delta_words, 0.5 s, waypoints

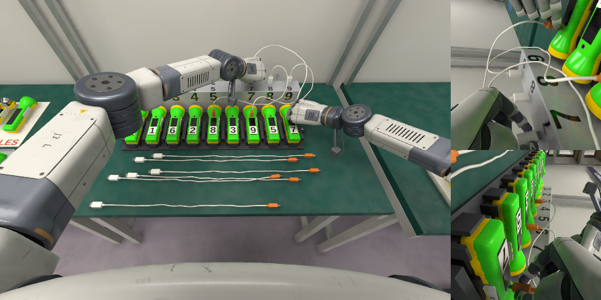R 243 532 538, -8 59 81, -99 -11 -2, 0, tips 14 36 123, 16 57 125, 7 45 62, -10 43 56, -22 42 51. L 97 474 655, 0 72 69, -99 7 -8, 4, tips 15 -34 124, 16 -60 125, 6 -45 63, -10 -43 56, -22 -42 51. Base. Head 0 55. Camera 605, 0 82 58, 100 0 0

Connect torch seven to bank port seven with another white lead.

R right 1 down 4 away 3 tipnear 1 close 1t505516495i503483493m500500500r500500500l500500500 L left 2 down 8 near 2 tipaway 8 close 4t505483495i503517494m500500500r499500501l500500500 B500500500
